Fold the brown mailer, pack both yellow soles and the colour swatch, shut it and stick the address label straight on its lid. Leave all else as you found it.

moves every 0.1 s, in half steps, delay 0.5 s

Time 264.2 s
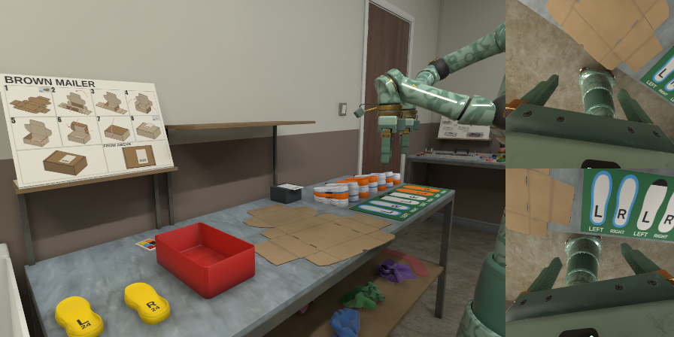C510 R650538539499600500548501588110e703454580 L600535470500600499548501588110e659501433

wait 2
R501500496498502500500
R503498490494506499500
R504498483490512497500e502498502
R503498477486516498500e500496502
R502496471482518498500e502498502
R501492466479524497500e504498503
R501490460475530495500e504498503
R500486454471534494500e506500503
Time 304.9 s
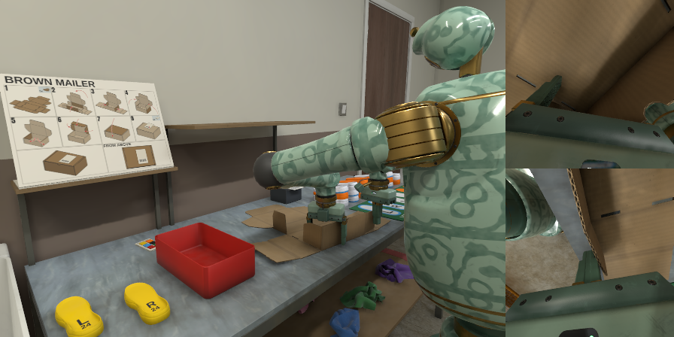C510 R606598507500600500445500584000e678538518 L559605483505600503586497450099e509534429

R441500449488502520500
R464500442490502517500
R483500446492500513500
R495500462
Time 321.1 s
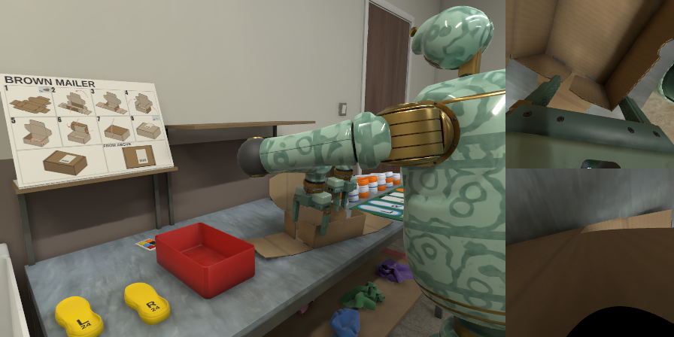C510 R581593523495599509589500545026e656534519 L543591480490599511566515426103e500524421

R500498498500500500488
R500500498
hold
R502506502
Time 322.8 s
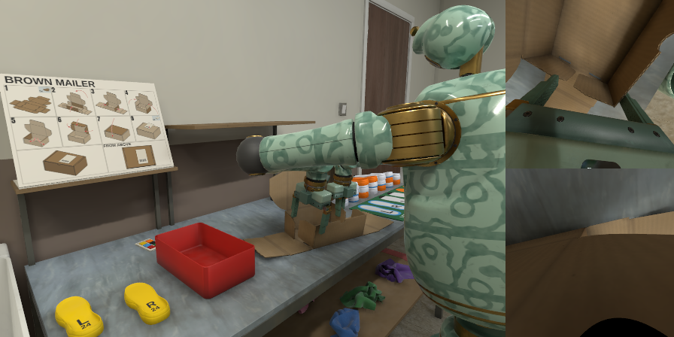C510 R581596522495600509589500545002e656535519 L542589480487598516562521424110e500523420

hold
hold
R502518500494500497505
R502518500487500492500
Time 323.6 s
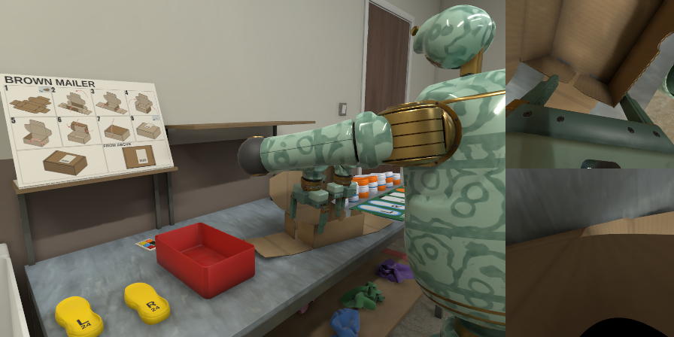C510 R581596522495600509589500545002e655535519 L541590481491599512562515423110e500524421

R503514496472500486500
R503514496474500487500 L502512498
R503514496478500489500
R504514497483500490500
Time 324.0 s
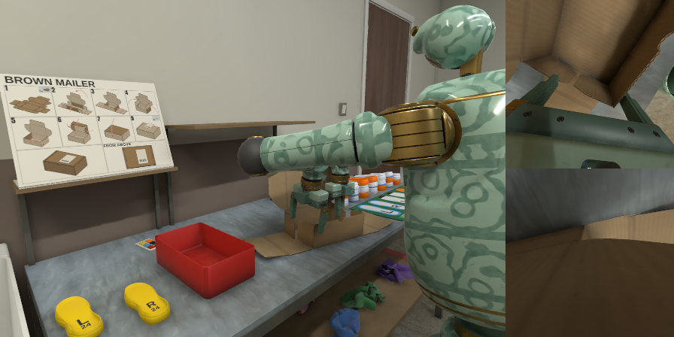C510 R581596522504600492589500545003e651534518 L541590482490599513562516423110e500524421

R504514497491500495500
R504514499502500500500
R502514502515500506500
R499514506526502513500
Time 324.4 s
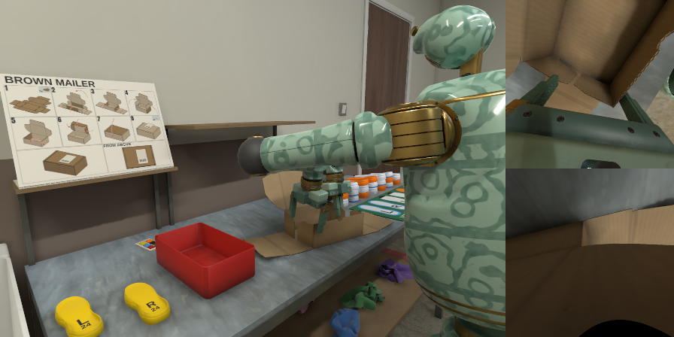C510 R581596521511597478589500545003e645533517 L541590482490599513562517423110e500524421

R499510506535500518500
R499510506535500518500
R499508504524500513500
hold
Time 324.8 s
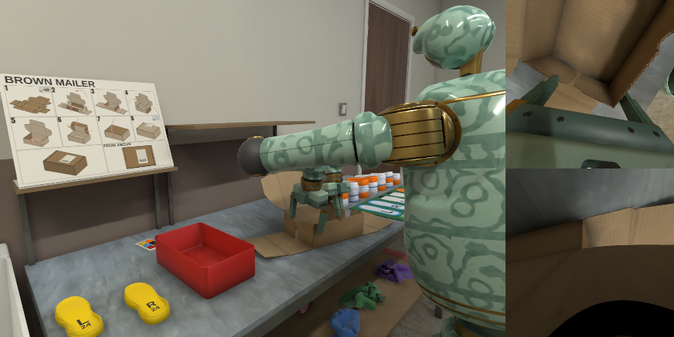C510 R582596521510598480589500545003e647534517 L541590482490599513562516423110e500524421

hold
R502512500502500500490 L500506498498500498500
R502518500 L500504498498502500500
L498498498502506502500
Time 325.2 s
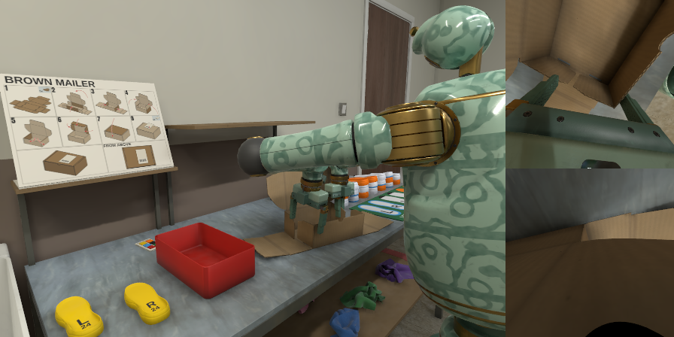C510 R581597522499600502589500545003e654534519 L541590482491599512562516423110e500524421

L496492501506508503500
L495492505504506503500
L495496509502502502500
L497502508498500500500
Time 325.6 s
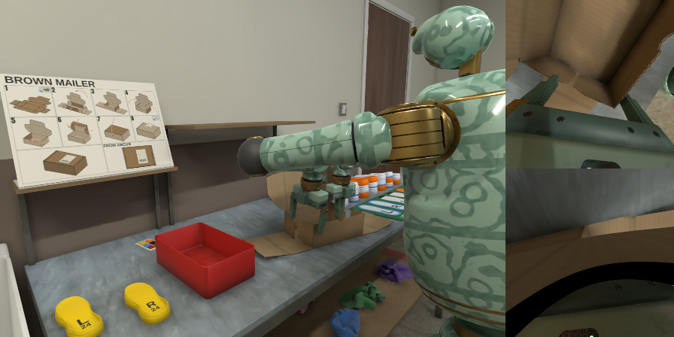C510 R581597522498600504589500545002e654534519 L541590482490599513562516423110e500524421

L499506504496500497500
L498508502493500495500
L498512502493500495500
L500512502
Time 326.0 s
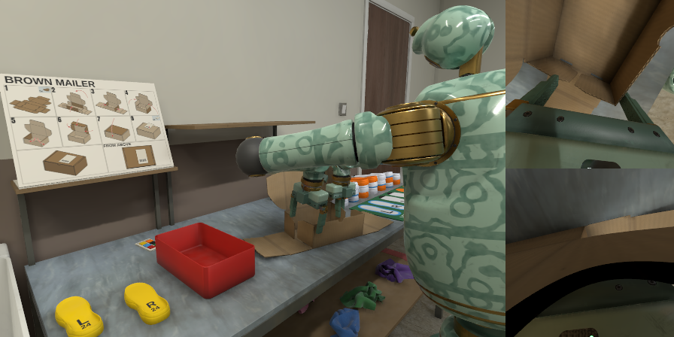C510 R581597522498600504589500545002e654534519 L540589482489598516558520421110e500524420

L498514502496500499500
R502512500
R502504500 L498514500
R502502500502500502500
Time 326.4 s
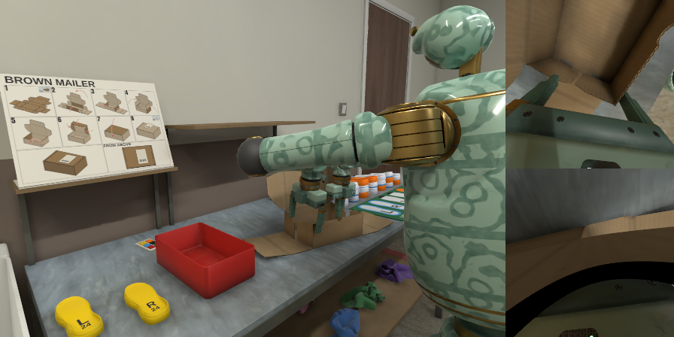C510 R581597522498600504589500545002e654534519 L540590483491599513558515420109e500524420

R500498500504500501518
R500494500506500503500 L500514500
R498488502506498503506
R500474502
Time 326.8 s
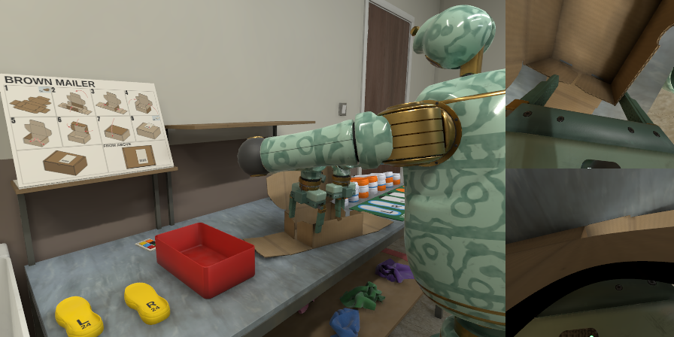C510 R581597522498600504589500545002e654534519 L540590483491599513558516420109e500524420

R500458500
R500446498500502500500
R504440497500504500514
R523446503496502499500
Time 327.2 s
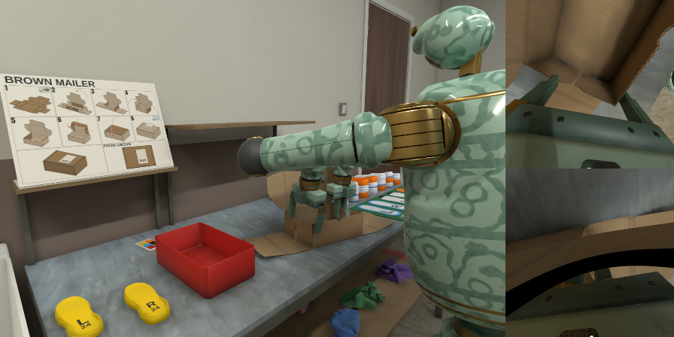C510 R581596522497600507589500545023e655534519 L540590483490599513558516420109e500524421

R546460510492500497518
R573484519490500497500
R592504524488500500511
R594520524488500504500
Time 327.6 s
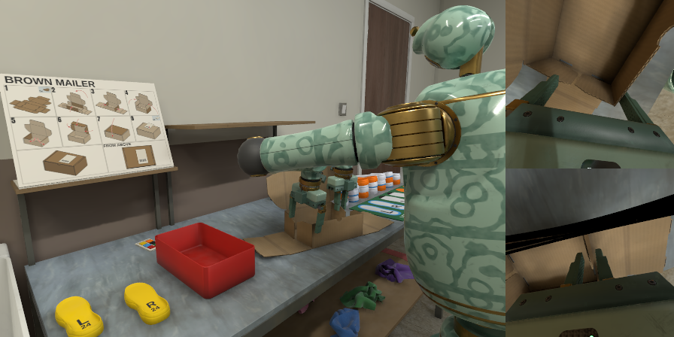C510 R582586522496600508590500544035e656527521 L540590483490599513558516420109e500524421

R586530525491500505503
R572542525493500507500
R555550523493500509500
R541550517495500509500
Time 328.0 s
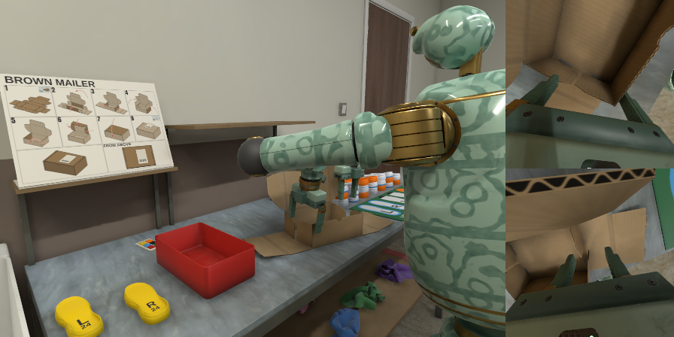C510 R596580525497600501590502544066e671524523 L540590483490599513558516420109e500524421

R528540510497500506500
R515522506
hold
hold
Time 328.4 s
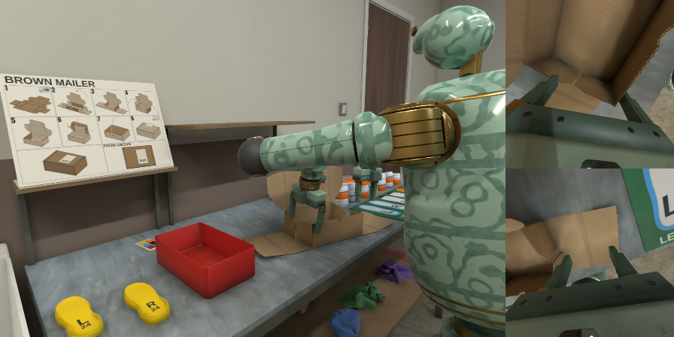C510 R611586529492600496589509544069e688528519 L540590483490599513558516420109e500524421

hold
hold
hold
R498502502
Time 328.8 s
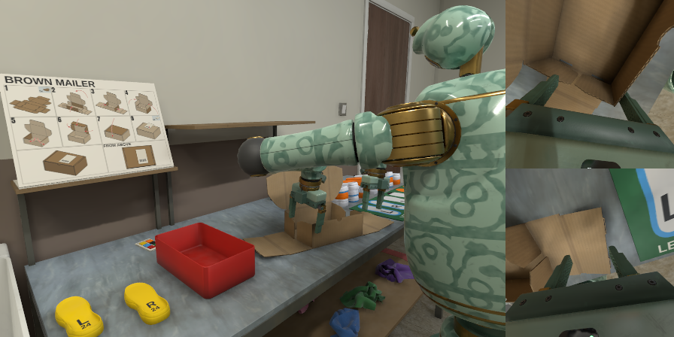C510 R616593531488599494589514544069e693531517 L540590483490599513558516420109e500524421

hold
R498502502
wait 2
R500522500498500502500
R502540500497500504500
R502548500497502504500
R500544500499502504500
R491526495
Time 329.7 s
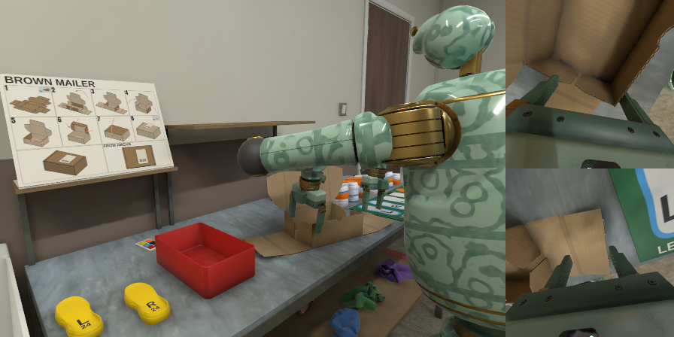C510 R616593531488599494589513544069e692531517 L540590483490599513558516420109e500524421

R483502492
R477474491
R470454488501500496500
R457448481505500489500
